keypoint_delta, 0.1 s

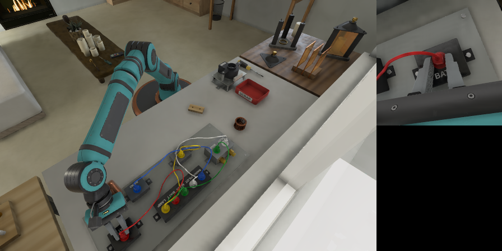R -225 678 106, 31 82 -49, -84 0 -54, 21. Camera 1533, -1 78 62, 100 1 0

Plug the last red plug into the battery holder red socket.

R494481514499497494499496495
